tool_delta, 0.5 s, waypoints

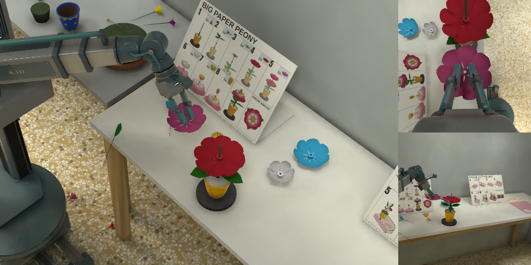R 4 1476 1222, 40 82 -42, -73 0 -69, 16. Base. Camera 1710, 2 79 62, 100 -3 0

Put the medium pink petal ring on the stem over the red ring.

R639507533513500482497 B500500500
